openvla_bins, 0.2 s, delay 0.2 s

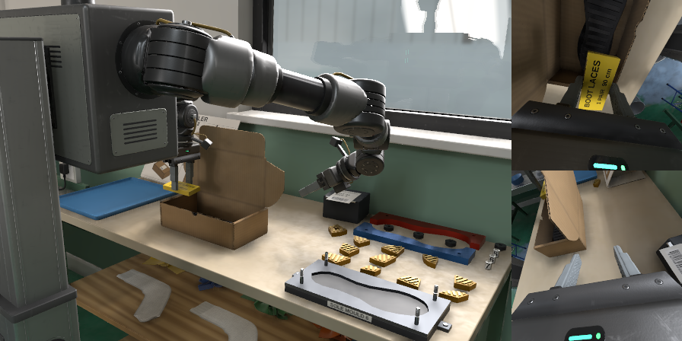R 154 54 1346, -67 42 61, 60 -19 78, 60. L -222 42 1432, -3 97 24, -60 17 -78, 49. Base. Camera 1346, 1 -97 -26

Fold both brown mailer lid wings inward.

128 128 128 128 128 128 140 150 139 118 130 129 127 81 128 128 128
